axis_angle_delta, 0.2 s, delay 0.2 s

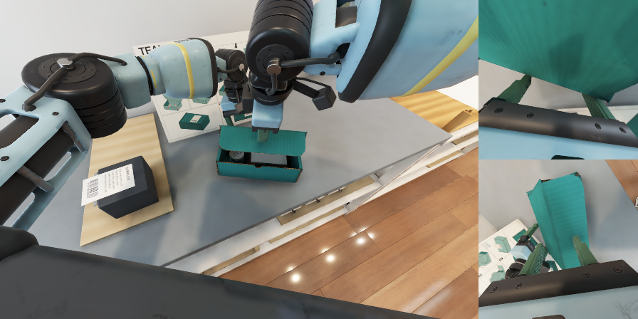R 519 3 193, 38 1 -93, -92 -2 -38, 56. L 655 48 60, 1 -27 -96, -2 96 -27, 100. Base. Head 9 52. Camera 206 12 453, 61 9 -78, 15 -99 0

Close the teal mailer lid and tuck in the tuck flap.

right position: 1.3 -0.1 -3.1; rotation: -0.15 0.99 0.00 0.5
left position: 0.0 0.0 0.0
base: 0.0 0.0 0.0
